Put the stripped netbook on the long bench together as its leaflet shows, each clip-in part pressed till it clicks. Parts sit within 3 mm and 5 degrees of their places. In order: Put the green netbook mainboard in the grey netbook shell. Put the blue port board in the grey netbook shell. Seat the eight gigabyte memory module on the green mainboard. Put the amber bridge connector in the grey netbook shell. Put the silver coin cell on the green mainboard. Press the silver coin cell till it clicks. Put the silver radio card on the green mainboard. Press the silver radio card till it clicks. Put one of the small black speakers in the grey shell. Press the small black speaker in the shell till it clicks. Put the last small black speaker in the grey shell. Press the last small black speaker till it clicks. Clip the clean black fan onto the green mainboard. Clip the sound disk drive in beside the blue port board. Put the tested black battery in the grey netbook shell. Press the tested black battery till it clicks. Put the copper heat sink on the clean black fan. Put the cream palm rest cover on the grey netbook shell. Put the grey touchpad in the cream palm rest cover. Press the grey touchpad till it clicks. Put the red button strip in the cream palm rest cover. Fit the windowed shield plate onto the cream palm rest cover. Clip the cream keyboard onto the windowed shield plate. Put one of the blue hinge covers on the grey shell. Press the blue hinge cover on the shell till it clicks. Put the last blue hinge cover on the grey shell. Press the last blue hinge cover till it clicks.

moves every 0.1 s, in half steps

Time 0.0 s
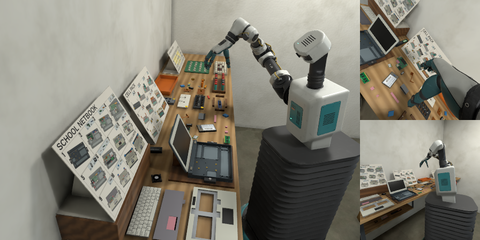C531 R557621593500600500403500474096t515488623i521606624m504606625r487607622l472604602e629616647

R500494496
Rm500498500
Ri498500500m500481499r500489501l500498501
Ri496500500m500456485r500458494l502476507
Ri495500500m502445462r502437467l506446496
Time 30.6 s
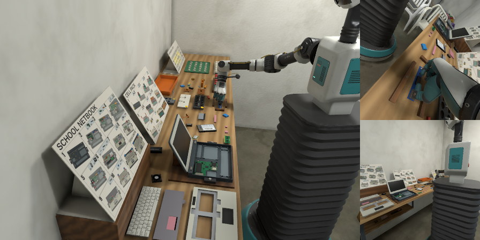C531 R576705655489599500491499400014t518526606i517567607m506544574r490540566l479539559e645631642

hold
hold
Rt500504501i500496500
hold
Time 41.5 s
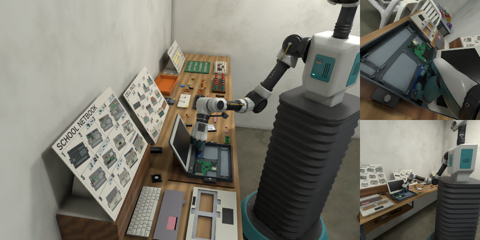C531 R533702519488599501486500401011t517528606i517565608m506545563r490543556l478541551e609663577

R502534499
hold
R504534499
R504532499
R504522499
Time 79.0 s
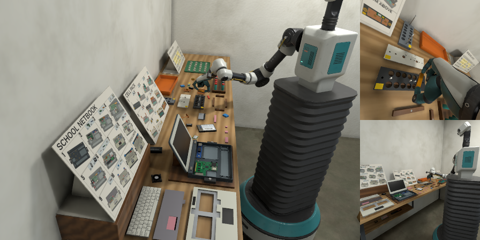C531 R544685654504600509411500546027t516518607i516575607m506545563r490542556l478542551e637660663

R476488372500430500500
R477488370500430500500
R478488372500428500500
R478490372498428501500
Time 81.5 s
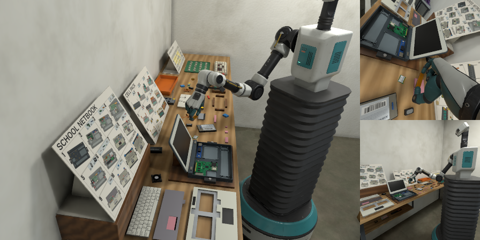C531 R528681556492600505453500412027t516518607i516575607m506545563r490542556l478542551e610657604

B513491577
B513491577
B512491572
B510492565
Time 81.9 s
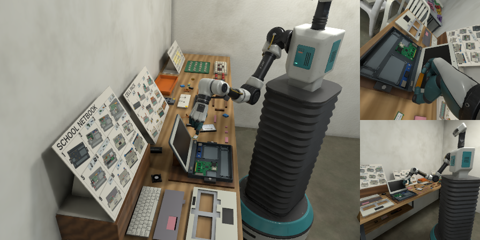C531 R532681524491600503473500404027t516518607i516575607m506545563r490542556l478542551e603657589

B509493555
B507495541
B504497527
hold
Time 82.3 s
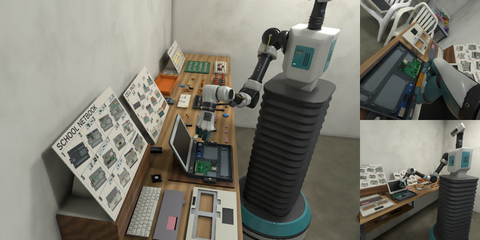C531 R538681507491600502486500401027t516518607i516575607m506545563r490542556l478542551e600658580

hold
hold
hold
hold
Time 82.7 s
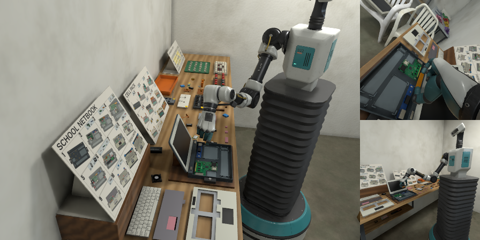C531 R539680506490600502486500401027t516518607i516575607m506545563r490542556l478542551e600658580

hold
Rt501507498i501494499r500501500
hold
hold
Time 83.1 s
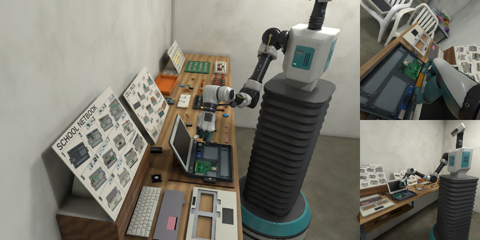C531 R539681506491600502486500401027t516518607i517576608m506545563r490543556l478542551e600658580

hold
R492512495
R479528489
R468544482
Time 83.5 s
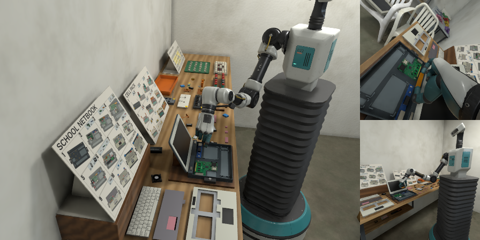C531 R537683505491600502486500401026t517519607i517576608m506545563r490543556l478542551e599657579

R467550480
R475550484
R486542490
R494524496498500501500
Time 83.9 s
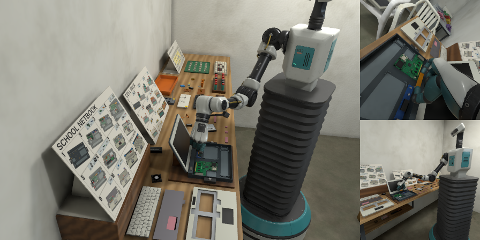C531 R532692502491600502486501401026t517519607i517576608m506545563r490543556l478542551e596654578

hold
R503498501
hold
hold
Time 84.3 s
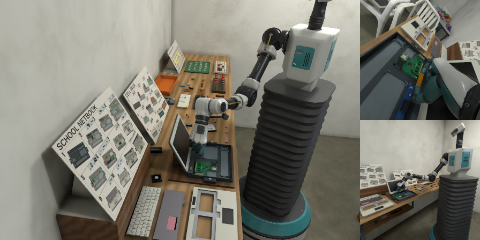C531 R531694502491600501486500401026t517519607i517576608m506545563r490543556l478542551e595655578

R502496499
R502498499499500498500
R501504502499500492500
R501512504500500487500
R501520504500498487500
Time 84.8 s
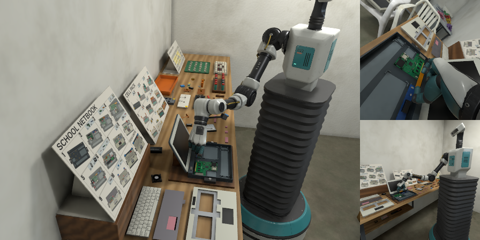C531 R531696502495600501486500401026t517519607i517576608m506545563r490543556l478542551e594654578

R503524501
R501516502499500498500
hold
R503498501
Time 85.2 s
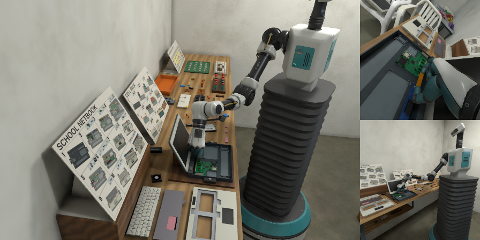C531 R531699502498600500486500401026t517519607i517576608m506545563r490543556l478542551e593653578

hold
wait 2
R504502500
R504504500
R504506500t499506498
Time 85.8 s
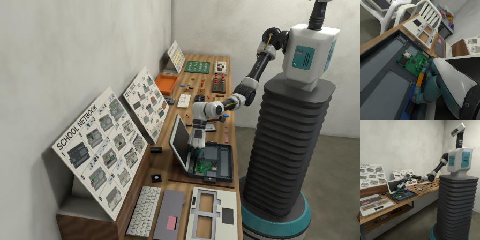C531 R531700502498600500486500401027t517519607i517576608m506545563r490543556l478542551e593653578

R503506501
R502496499
R502492499
hold
